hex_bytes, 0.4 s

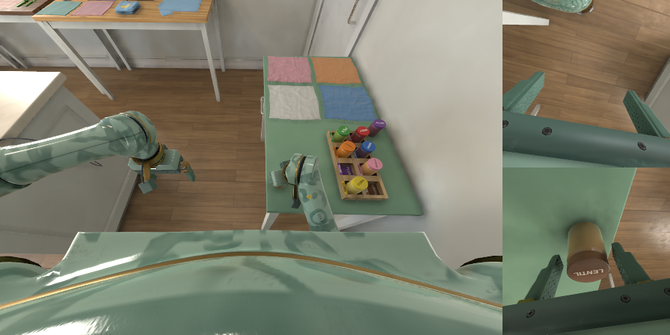R 111 565 257, -8 94 33, -97 0 -26, 68. L -242 470 215, 0 100 0, -100 0 -1, 110. Base. Head 0 62. Camera 1434, 0 88 47, 100 0 0

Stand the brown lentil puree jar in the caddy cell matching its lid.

7F9803801800800800A6F800800800800800800000800800800800800
